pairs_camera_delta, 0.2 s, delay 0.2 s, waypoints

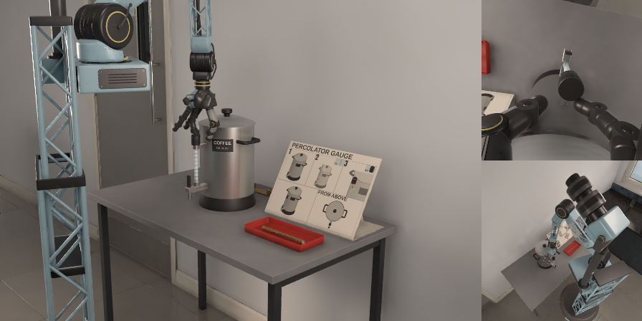R -146 -102 2273, -1 97 24, -76 -16 63, 36, tips 0 -32 176, 30 122 159, 0 27 177, -30 122 159. Base. Camera 1519, 0 -97 -24

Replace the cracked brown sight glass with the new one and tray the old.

position x=-26 y=+3 z=-14 rotation rx=+0.5 ry=-25.9 rz=-6.6 grip=-1 thumb thumb_x=+0 thumb_y=+2 thumb_z=+0 index index_x=+0 index_y=+2 index_z=-2 middle middle_x=+0 middle_y=+0 middle_z=+0 ring ring_x=+0 ring_y=+2 ring_z=-2 | base forward=+0 left=+0 turn_left=+0.0
